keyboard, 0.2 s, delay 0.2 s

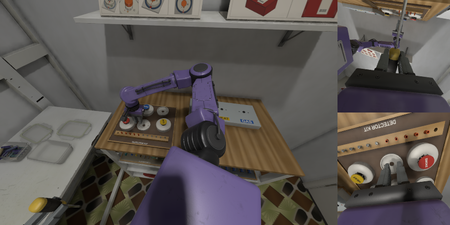R -185 555 411, 1 100 0, -99 1 14, 20. L -344 453 11, 46 6 89, -89 0 46, 29. Base. Head -62 49. Camera 646, 0 76 66, 100 0 0

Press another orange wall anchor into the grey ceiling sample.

R> a32 f5 s14 L> x29
